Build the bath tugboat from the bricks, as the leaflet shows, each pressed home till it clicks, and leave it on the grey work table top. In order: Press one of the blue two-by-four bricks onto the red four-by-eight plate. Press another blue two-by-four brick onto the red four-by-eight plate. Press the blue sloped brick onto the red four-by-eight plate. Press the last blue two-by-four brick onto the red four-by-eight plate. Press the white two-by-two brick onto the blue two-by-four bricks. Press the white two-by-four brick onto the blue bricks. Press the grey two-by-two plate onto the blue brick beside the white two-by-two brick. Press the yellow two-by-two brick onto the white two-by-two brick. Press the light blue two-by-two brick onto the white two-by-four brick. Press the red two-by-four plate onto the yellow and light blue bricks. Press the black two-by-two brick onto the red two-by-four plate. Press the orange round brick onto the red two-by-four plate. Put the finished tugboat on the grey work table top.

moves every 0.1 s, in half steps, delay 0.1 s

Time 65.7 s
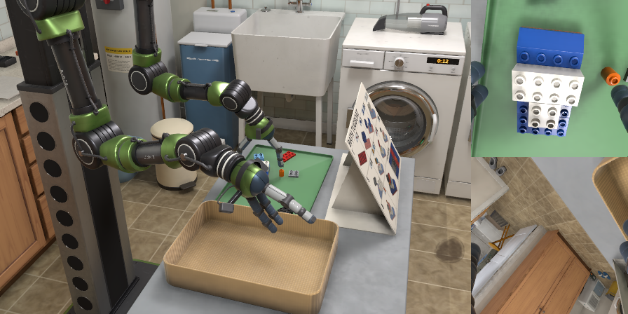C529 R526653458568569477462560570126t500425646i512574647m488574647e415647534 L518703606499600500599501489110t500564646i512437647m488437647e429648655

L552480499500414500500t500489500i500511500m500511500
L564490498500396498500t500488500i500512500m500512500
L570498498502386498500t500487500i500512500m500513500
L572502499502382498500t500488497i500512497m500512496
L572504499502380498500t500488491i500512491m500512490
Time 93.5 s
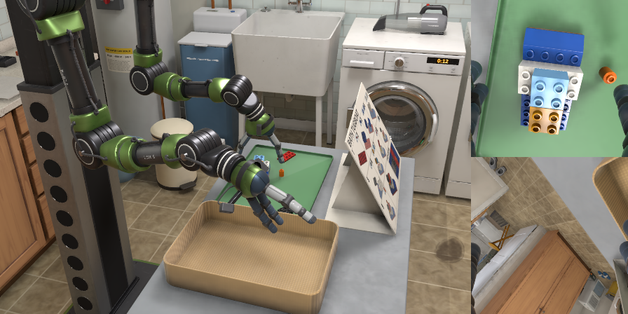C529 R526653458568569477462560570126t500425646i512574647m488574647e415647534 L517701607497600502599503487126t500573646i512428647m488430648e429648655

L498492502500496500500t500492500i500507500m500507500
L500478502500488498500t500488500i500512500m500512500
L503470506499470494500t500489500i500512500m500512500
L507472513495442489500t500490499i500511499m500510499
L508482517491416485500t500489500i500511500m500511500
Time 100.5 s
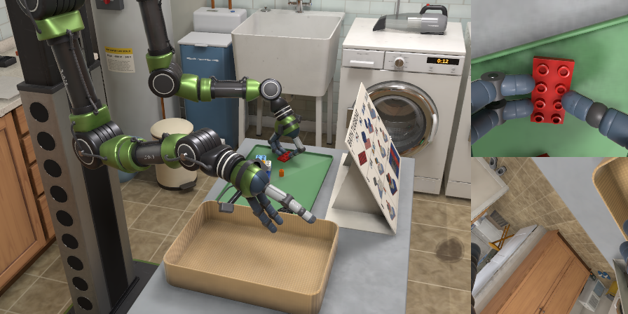C529 R526654459568569477462560570126t500425646i512574647m488574647e415647534 L541716634500600500574500433022t500518628i512480630m488480630e443648650

L496456496500504500500
L482432480500522500500
L462418456500546500500
L438416428500574500500
L422422408500594500500
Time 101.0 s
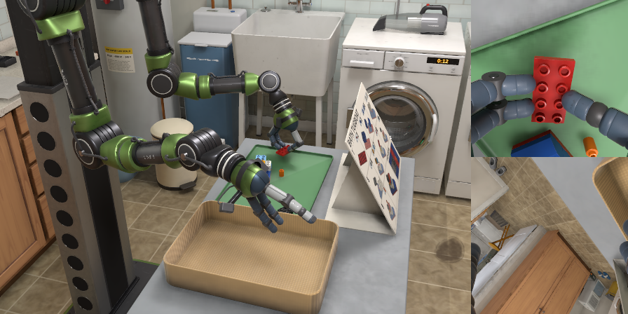C529 R526653459568569477462560570126t500425646i512574647m488574647e415647534 L538706630500600500564500423022t500519628i512481630m488481630e440649650

L411436395500608500500
L409452395500610502500
L420478408500596502500
L436500428498576502500
L460508454498548502500
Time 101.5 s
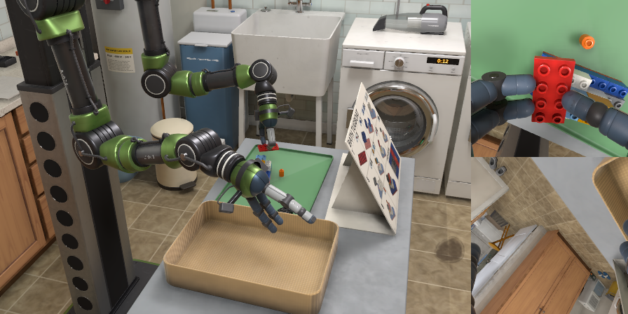C529 R526654458568569477462560570126t500425646i512574647m488574647e415647534 L522695610501600501501501400021t500519628i512481630m488481630e438649650

L478508476498526502500
L493502491
hold
hold
hold
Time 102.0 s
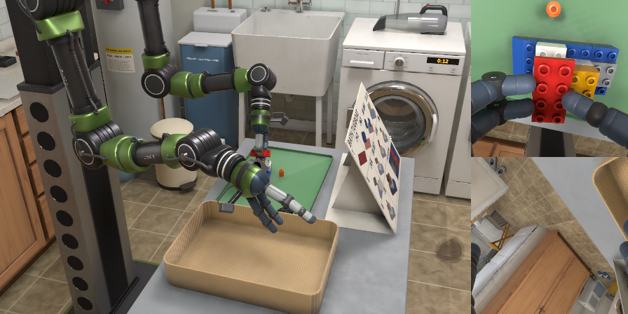C529 R526653458568569477462560570126t500425646i512574647m488574647e415647534 L518697606500600500485500401021t500519628i512481630m488481630e439649649

L500502504496500502500
L499504506494500501500
L499508506
L500510504
L500510504
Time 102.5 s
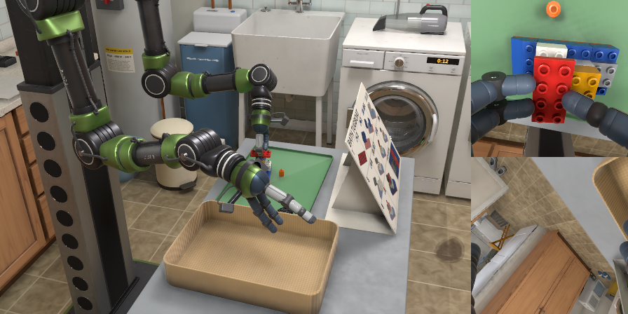C529 R526654458568569477462560570126t500425646i512574647m488574647e415647534 L518698607499600498485498401021t500519628i512481630m488481630e439649649

L500508502
hold
hold
Lt500497499i500502500m500501500
hold
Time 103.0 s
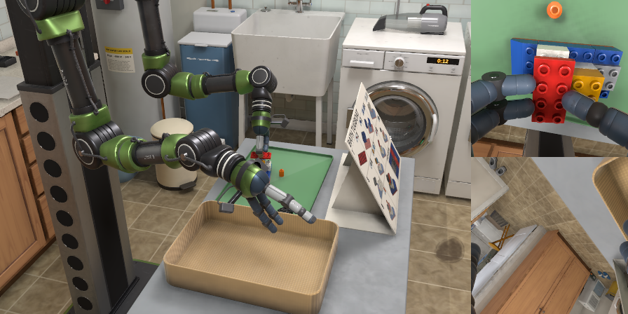C529 R526654458568569477462560570126t500425646i512574647m488574647e415647534 L519699607499600498485498401021t500519628i512481630m488481630e439649649

hold
Lt500493496i500505498m500505498
Lt500488493i500510496m500509496
hold
L498500502t500489494i500510495m500510495
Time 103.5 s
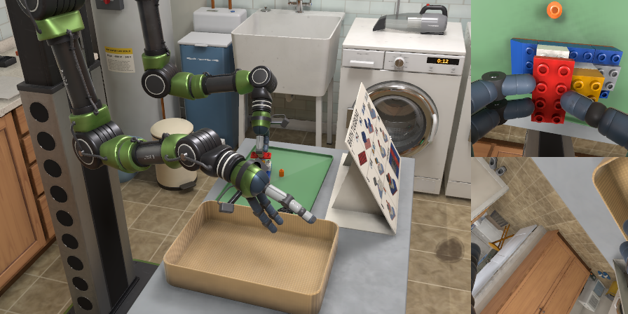C529 R526654458568569477462560570126t500425646i512574647m488574647e415647534 L519699607499600498485498401016t500515626i512482630m488482630e439649649

L498502502t500492496i500509496m500509496
L498506502t500495498i500507497m500507497
L498508502t500497500i500505498m500504498
L498512500t500500501i500502499m500502499
L498520500
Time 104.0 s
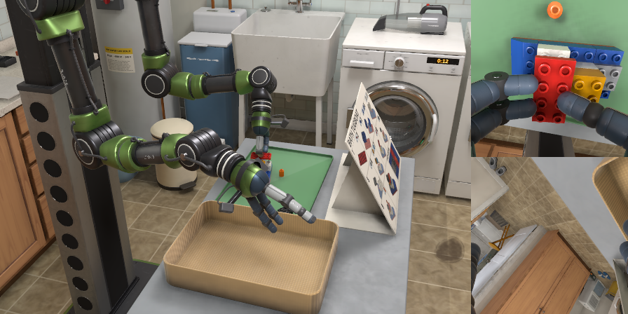C529 R526653458568569477462560570126t500425646i512574647m488574647e415647534 L519699607500600498485498401016t500515627i512482630m488482630e439649650

L498526502
L498524502
hold
hold
hold
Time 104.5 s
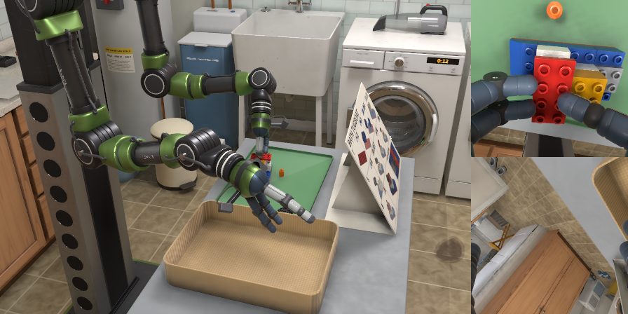C529 R526653458568569477462560570126t500425646i512574647m488574647e415647534 L519700607500600497485497401016t500515625i512482629m488482629e439649649

L498510502
L498500502m500502501
L498498502t500502503i500501501m500500501
Lt500506503i500497501m500497501
Lt500509503i500494501m500494501
Lt500510503
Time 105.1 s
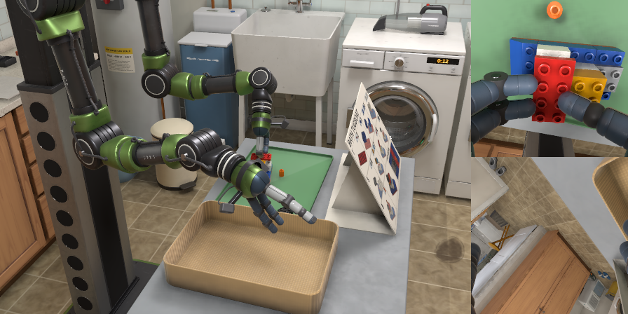C529 R527654458568569477462560570126t500425646i512574647m488574647e415647534 L519700607499600498485497401020t500517627i512481630m488480630e439649650

Lt500510503i500494500
Lt500505502i500495501
Li500495501
Li500495501
Lt500502501
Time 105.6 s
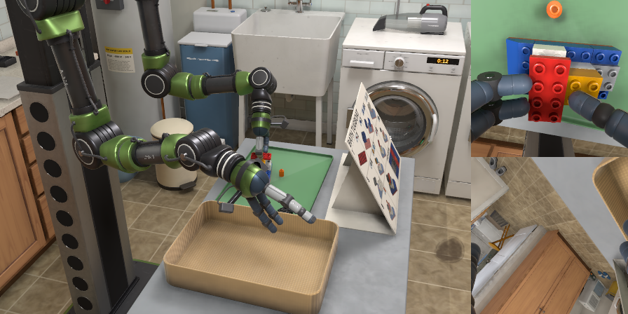C529 R526653458568569477462560570126t500425646i512574647m488574647e415647534 L518700607499600497485497401031t500524629i512477630m488476631e438649650

L500498502
L498488502t500502501i500496501
L498478502i500496501
L500460500t500499500
L498452500
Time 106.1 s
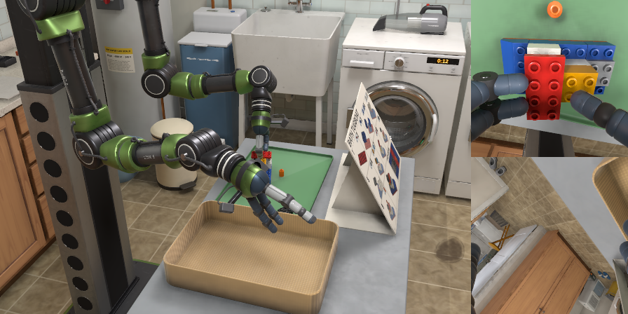C529 R526654458568569477462560570126t500425646i512574647m488574647e415647534 L518697607499600498485498401035t500526630i512474631m488475631e439649650

L500458500i500499500m500502499
Li500501500
Lm500501500
Li500502500
Li500503499
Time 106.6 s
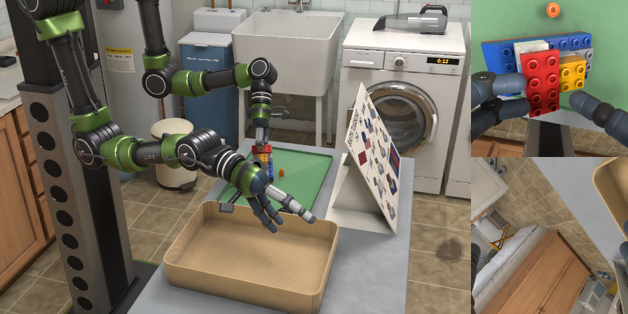C529 R526653458568569477462560570126t500425646i512574647m488574647e415647534 L519692607499600498485498401033t500525630i512473632m488477631e439649649

Li500503499
Lt500502502i500501501m500498502
Lt500513511i500489510m500487511
Lt500531517i500470516m500469517
Lt500542514i500462514m500461514
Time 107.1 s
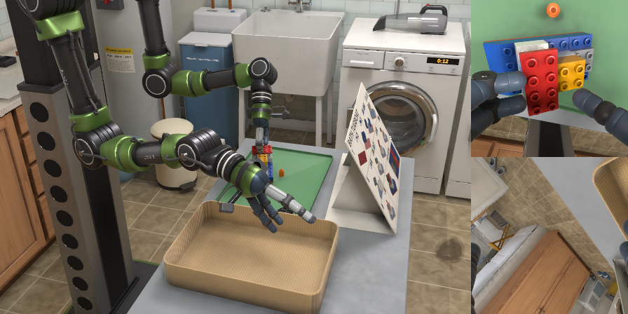C529 R526653458568569477462560570126t500425646i512574647m488574647e415647534 L519692607499600498485498401058t500538640i512463641m488463642e439649649

Lt500536506i500467506m500467506
hold
Lt500509498i500489498m500488498
Lm500494499
Li500496499
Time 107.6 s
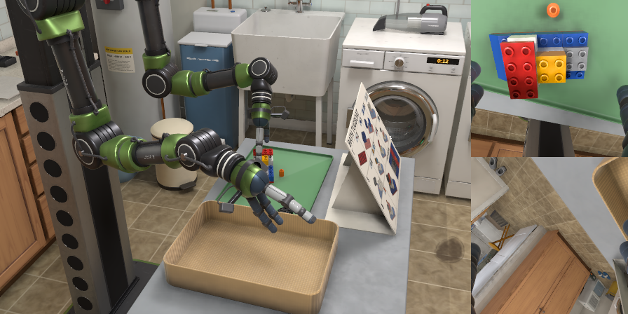C529 R526654458568569477462560570126t500425646i512574647m488574647e415647534 L519692607499600498485498401126t500574646i512428647m488427647e439649649

L501494492500496500500t500492500i500509500m500509500
L504484474500490500500t500488500i500512500m500512500
L513480445500478500500t500489500i500512500m500511500
L520484413500466500500t500490499i500511499m500510499
L527496384502454500500t500490500i500511500m500510500
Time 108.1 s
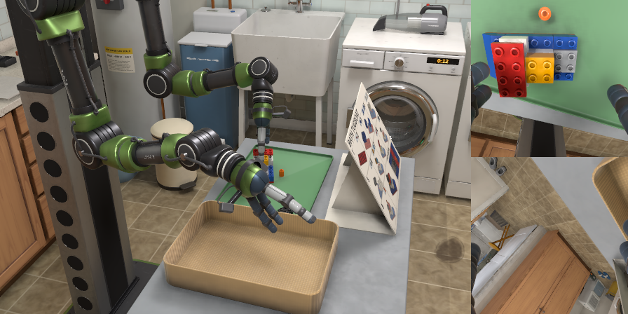C529 R526653459568569477462560570126t500425646i512574647m488574647e415647534 L520690600499600498495498400104t500562646i512441647m488440647e442649648

L533508362502448500500t500489500i500512500m500511500
L536518353502444500500t500489500i500513500m500511500
L536526349500442498500t500489500i500512500m500511500
L536530349500442498500t500489500i500512500m500511500
L534536352498442498500t500489500i500512500m500511500
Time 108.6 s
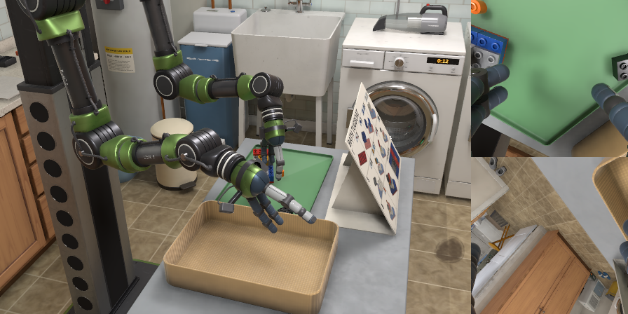C529 R526654458568569477462560570126t500425646i512574647m488574647e415647534 L528694571499600500532501405071t500545646i512459647m488456647e453647638

L530538368498448498500t500489500i500512500m500512500
L524542392498458496500t500489500i500505500m500511500
L517536423500470496500t500495500i500505500m500505500
L508524457i500501500m500501500
Lt500493498i500507499m500506499
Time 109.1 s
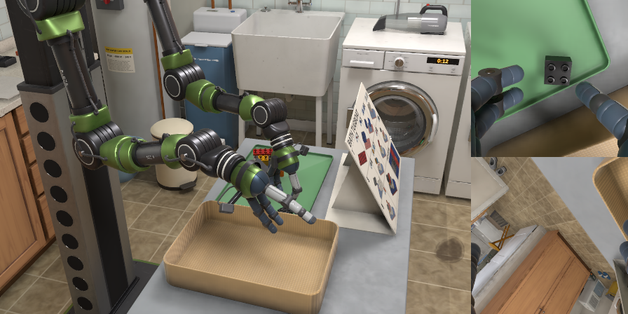C529 R526654458568569477462560570126t500425646i512574647m488574647e415647534 L532701551500600501557501418048t500533646i512470647m488468647e461642626

Lt500497500i500501500m500502500
L500500504498500500500t500493498i500505499m500506499
L500498504t500501500i500498500m500499500
Lm500499500
Lt500503501
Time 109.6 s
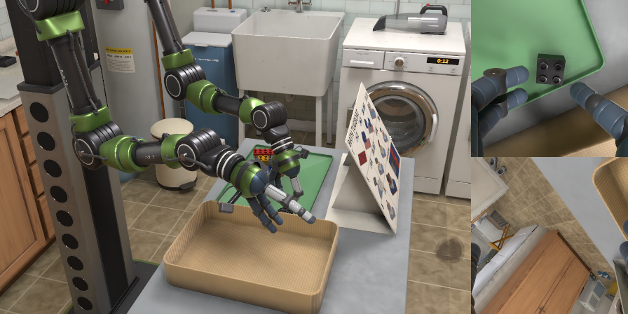C529 R526654458568569477462560570126t500425646i512574647m488574647e415647534 L533702550500600500558500418041t500529645i512472646m488471646e461642625

L498500502
L498510502
L500522502
L500534502500498500500
L502540502t500496500i500503500m500504500
L500540502t500495500i500504500m500505500
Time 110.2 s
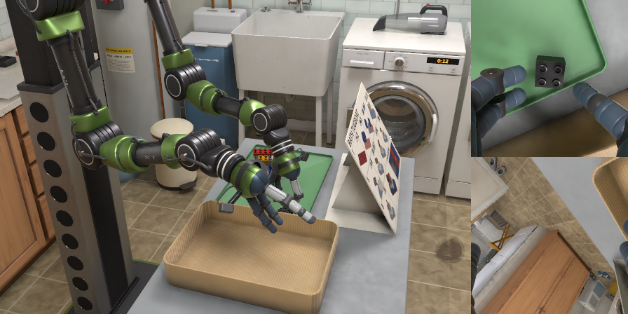C529 R526654458568569477462560570126t500425646i512574647m488574647e415647534 L533705550500600500558500418043t500531645i512471646m488471647e462642625

L500536502t500495500m500505500
L498524502t500495500i500504500m500505500
L498512502t500495500i500504500m500505500
Lt500495500i500504500m500505500
Lt500501500i500504501m500501500
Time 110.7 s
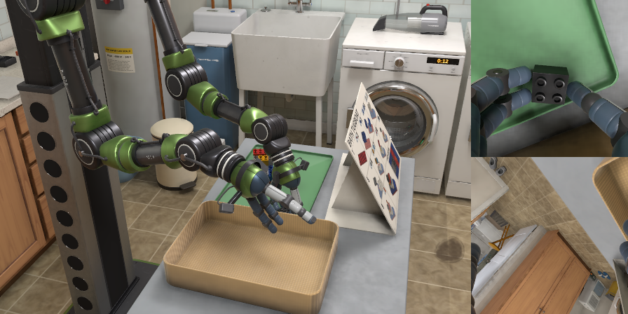C529 R526654458568569477462560570126t500425646i512574647m488574647e415647534 L533711550500600500558500419029t500523646i512477646m488477647e462641625

Lt500496499i500502500m500504499
Lt500485494i500509497m500511496
Lt500475490i500516494m500518494
Lt500474488i500519493m500521492
hold
hold
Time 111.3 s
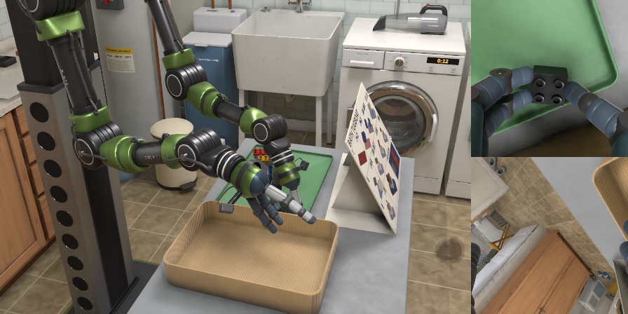C529 R526654458568569477462560570126t500425646i512574647m488574647e415647534 L533711550500600500558500419026t500521644i512478646m488478646e462641625

L498478502500502500500i500520493
L498460504498508498500t500476490
L497450512496530496500
L494456524495554491500
L491466533491578485500
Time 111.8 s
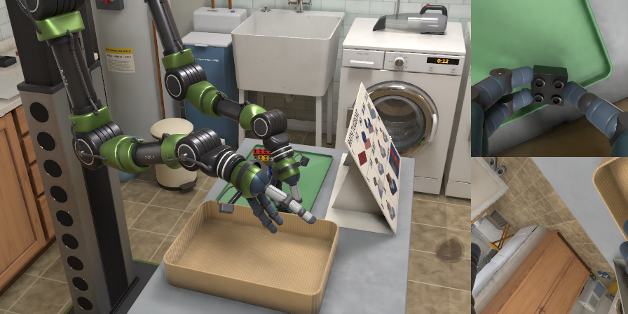C529 R526654458568569477462560570126t500425646i512574647m488574647e415647534 L533706551501600499551499414026t500520644i512478646m488478646e461643627

L491472537488594479500
L488476541488606473500
L488478543489612467500
L488480543494614461500
L488482543496614457500
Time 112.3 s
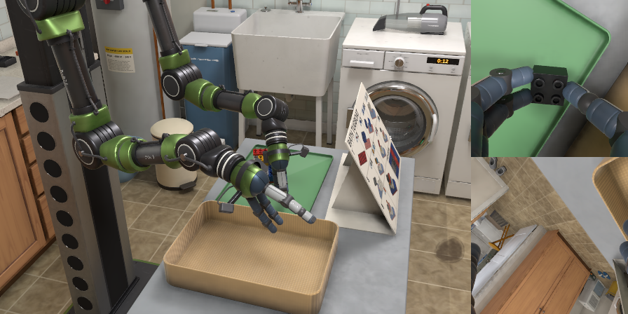C529 R526654458568569477462560570126t500425646i512574647m488574647e415647534 L531701558514598488486490401026t500520644i512478646m488478646e456645635

L488482543502612454500
L488484545506612452500
L488484545513610449500
L488486545519610449500
L486488543525608448500
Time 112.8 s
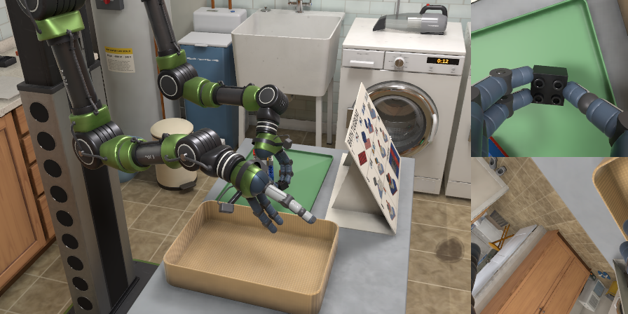C529 R526654458568569477462560570126t500425646i512574647m488574647e415647534 L529697566531591473421509440026t500520644i512478646m488478646e453647639

L488488543531606449500
L488488543537604449500
L488488545543604452500
L488488545546602454500
L488488545550602456500
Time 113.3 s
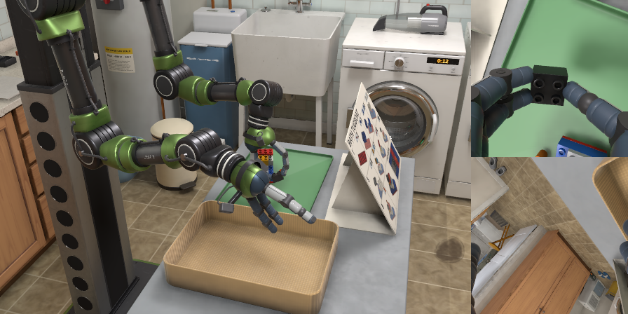C529 R526654458568569477462560570126t500425646i512574647m488574647e415647534 L527695575540585466412546512026t500520644i512478646m488478646e449647641

L488488543554602461500
L490488543558602463500
L490488541559602469500
L490488543561604473500
L490490543560604479500
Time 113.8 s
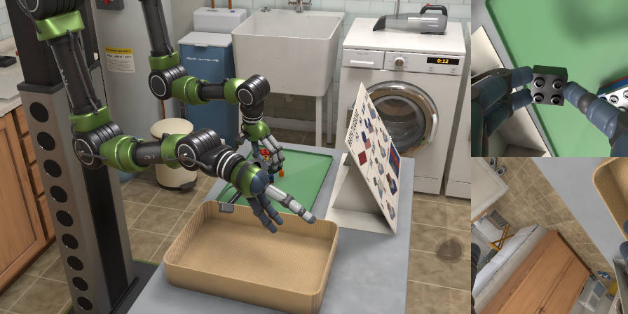C529 R526654458568569477462560570126t500425646i512574647m488574647e415647534 L525693583539587469459546578026t500520644i512478646m488478646e445648643

L490490543560606485500t500477491i500521492m500522492
L490490541557608491500
L490492541556610497500
L492492541552610501500
L492492543550612505500
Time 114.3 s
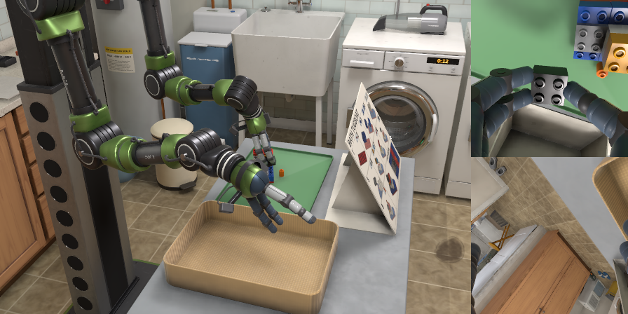C529 R526654458568569477462560570126t500425646i512574647m488574647e415647534 L523691592527594480530511595026t500521644i512478646m488478646e441648646

L490494543543612510500
L492494543539614514500
L492496543533616515500
L492498543527616517500
L492502539521606514500
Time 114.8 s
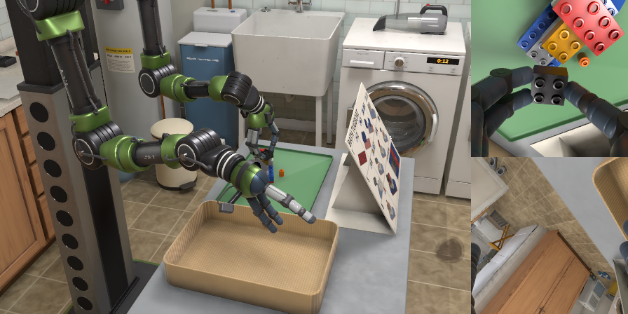C529 R526654458568569477462560570126t500425646i512574647m488574647e415647534 L521691600508599493589496546026t500521644i512478646m488478646e435649651

L493506533515590511500
L496506524507560507500
hold
L499500506500512500500
hold
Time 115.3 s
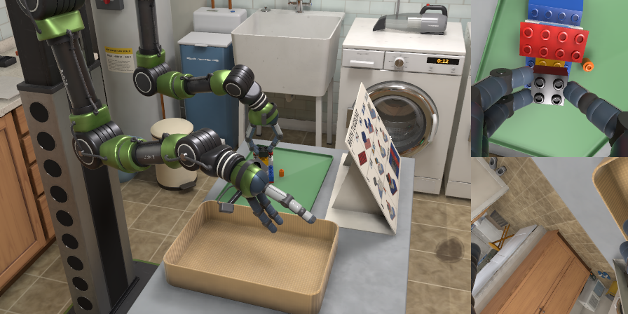C529 R526654458568569477462560570126t500425646i512574647m488574647e415647534 L520692605500600500600500498026t500521644i512478646m488478646e432649653

hold
hold
L498502504500500502500
L496508504498502504500
L497512506
L497512506
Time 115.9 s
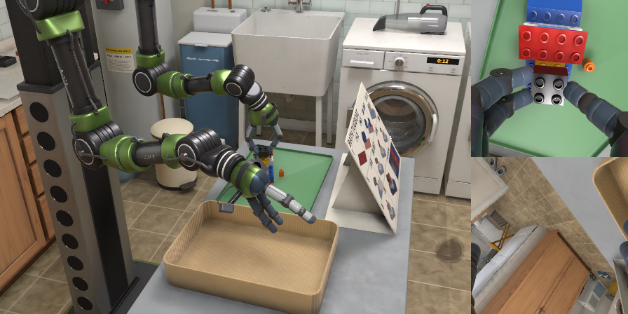C529 R526654458568569477462560570126t500425646i512574647m488574647e415647534 L520693606499600499600501497026t500521644i512478646m488478646e432649653

L497512506
L498510504
L498512502
L500514502
L500518502
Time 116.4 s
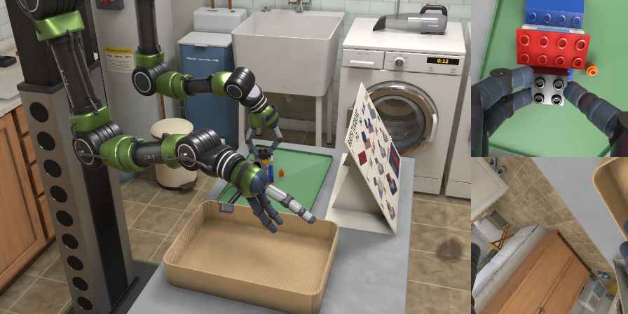C529 R526653458568569477462560570126t500425646i512574647m488574647e415647534 L520695606498600499600502496026t500521644i512478646m488478646e431648654

L498522502
hold
L498516502
hold
Lt500475489i500518494m500520493
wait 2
L498508502
L498500502t500481493i500514496m500516495
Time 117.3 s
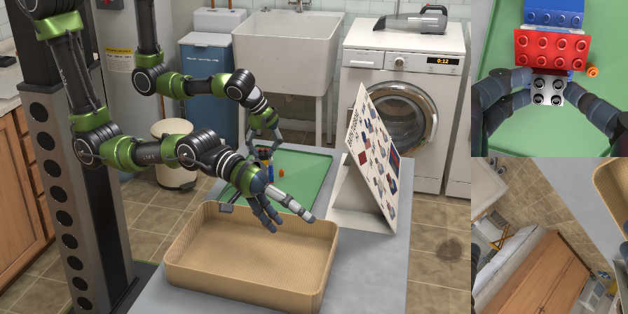C529 R526654458568569477462560570126t500425646i512574647m488574647e415647534 L520696606498600499600501497025t500520644i512478646m488478646e431648653

L498498502t500494498i500505499m500506499
Lt500501500i500499500m500499500
Lt500502500i500498500m500498500
Lt500503500i500497500m500497500
Lt500503500i500497500m500497500
Lt500503500i500497500m500497500
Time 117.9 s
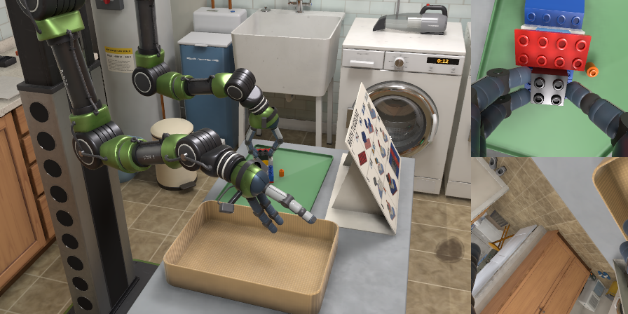C529 R526654458568569477462560570126t500425646i512574647m488574647e415647534 L520695606498600499600502497032t500524644i512475646m488475646e431649654

Li500497500
hold
Li500499500
hold
L498498502
L498494502
L500474502502498498500
L504454500502492496500t500501500i500501500
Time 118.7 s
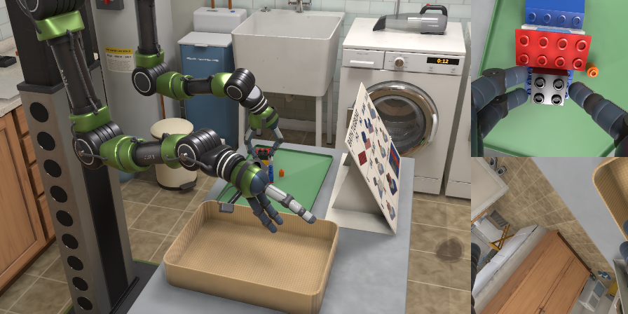C529 R526653458568569477462560570126t500425646i512574647m488574647e415647534 L520695606498600499600502497037t500526644i512472646m488473646e431648654

L520450498502470496500t500502501i500500501m500499500
L539460496502442498500t500498501i500503501m500504500
L555478493500414500500t500497501i500504501m500505500
L565490492500396500500t500496500i500505500
L567504494502386500500t500496500i500505500m500505500
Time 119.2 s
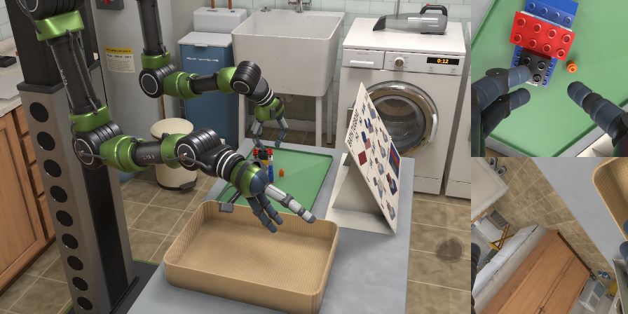C529 R526653458568569477462560570126t500425646i512574647m488574647e415647534 L528688605499600499593501536032t500524645i512476647m488476646e441649647

L563516496502382500500t500493498i500505498m500505499
L548532498502380500500t500498500i500503500m500502500
L530546499502382498500t500493498i500506499m500505499
L510558501502396498500t500502501i500500501m500500501
L496562502502414498500
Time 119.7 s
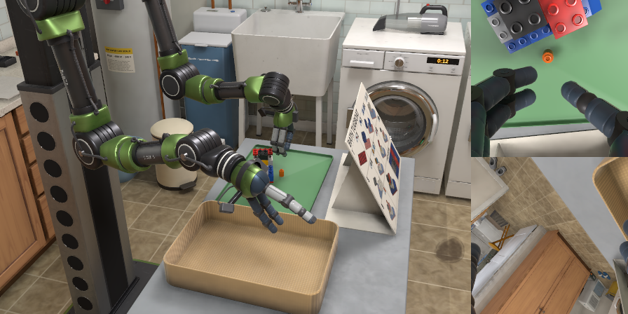C529 R526654458568569477462560570126t500425646i512574647m488574647e415647534 L537695604500600500539500592019t500518644i512482646m488482646e458645636

L492548503502444500500
L492528503500470500500m500499500
hold
hold
hold
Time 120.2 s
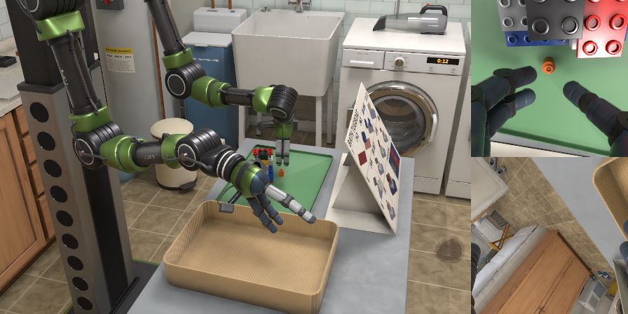C529 R526654458568569477462560570126t500425646i512574647m488574647e415647534 L536701604500600500515500599025t500521645i512480647m488480647e461644634

hold
L496512502500496500500
L494524503500494500500
L492538503500492500500
L492544503500492500500t500496500i500505500m500504500
L494544503t500495500m500505500
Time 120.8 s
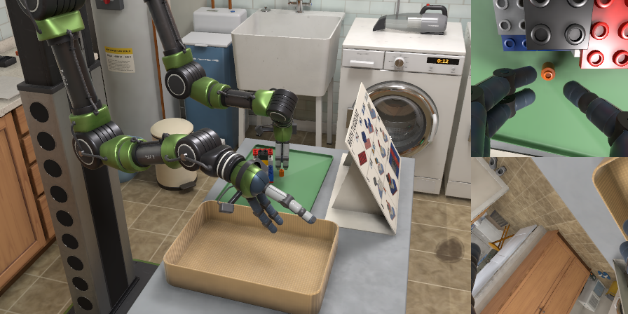C529 R526654458568569477462560570126t500425646i512574647m488574647e415647534 L535706605500600500511500599024t500521645i512481647m488480647e461644634

L496538502t500495500i500506500m500505500
L498526502t500495500i500506500m500505500
Lt500495500i500506500m500505500
Lt500495500i500506500m500505500
Lt500495500i500506500m500505500
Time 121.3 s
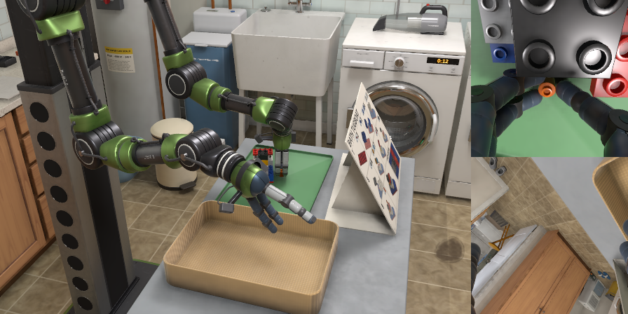C529 R526654458568569477462560570126t500425646i512574647m488574647e415647534 L535711605500600500510500599009t500514646i512489647m488487647e461644634

Lt500499499i500502499m500501499
Lt500496498i500504498m500504498
Lt500492496i500507497m500507497
Lt500489495i500508496m500508497
hold
Lm500508497
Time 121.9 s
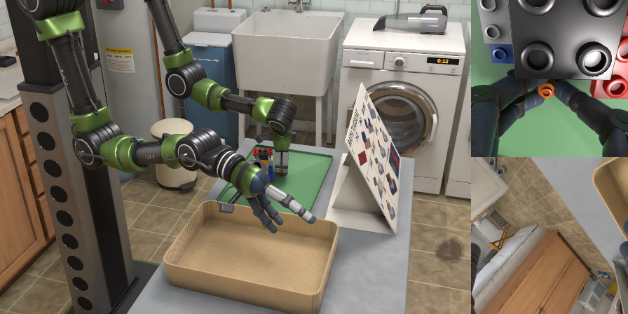C529 R526654458568569477462560570126t500425646i512574647m488574647e415647534 L535711605500600500510500599005t500512644i512491646m488489646e461644634

L500486502t500491497m500509497
L502464500500502500500i500505498
L506436503500514500500m500509496
L508410505500536500500
L507402509500564500500
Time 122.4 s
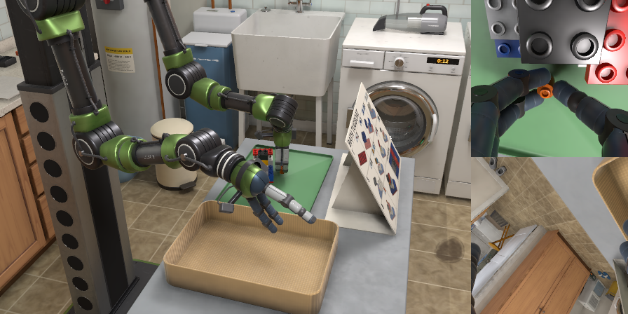C529 R526654458568569477462560570126t500425646i512574647m488574647e415647534 L535705605500600500514500599004t500511645i512492646m488489647e460644635

L505410514500592500500
L492430521500612500500
L479448532500622500500
L460464539500626498500
L448476545500626498500
